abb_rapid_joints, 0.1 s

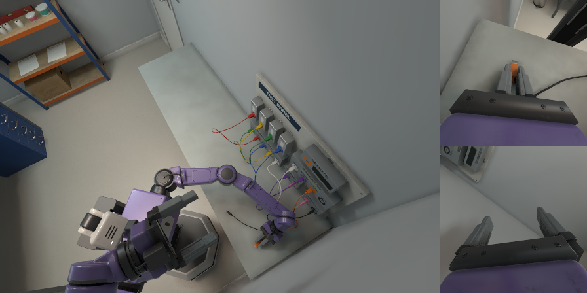R joints 157 0 104 30 89 82 -148, 405 62 784, 71 69 -16, -43 60 68, 94. L joints 85 24 82 52 102 112 -143, 548 95 18, -48 -56 -68, -76 65 0, 15. Torso joints 688. Base. Camera 510 17 1235, -21 41 -89, 97 23 -12
T_ROB_R: MoveAbsJ [157.4,0.3,104.2,30.3,89.5,82.2,-148.4], vmax, fine, tool0;
T_ROB_R: g_MoveTo 94.0;
T_ROB_L: MoveAbsJ [84.6,24.5,82.0,52.4,102.0,111.5,-142.9], vmax, fine, tool0;
T_ROB_L: g_MoveTo 14.7;
Set_torso [687.6];
Set_base [0.0,0.0,0.0];

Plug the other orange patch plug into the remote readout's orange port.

T_ROB_R: MoveAbsJ [157.4,0.1,104.2,29.9,89.5,82.2,-148.6], vmax, fine, tool0;
T_ROB_L: MoveAbsJ [84.4,24.4,82.0,52.4,101.9,111.2,-142.8], vmax, fine, tool0;
T_ROB_L: g_MoveTo 5.7;
